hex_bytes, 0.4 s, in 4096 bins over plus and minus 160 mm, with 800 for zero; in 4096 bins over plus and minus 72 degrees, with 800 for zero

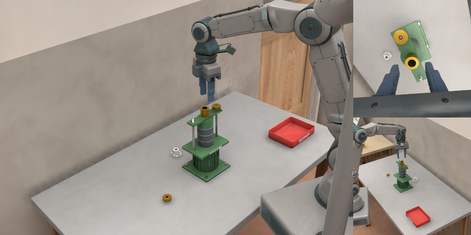R 66 632 1204, 0 100 0, 41 0 -91, 44. Camera 1719, -3 51 86, 100 6 0

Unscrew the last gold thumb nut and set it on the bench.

9B470491E7FF809C1099C
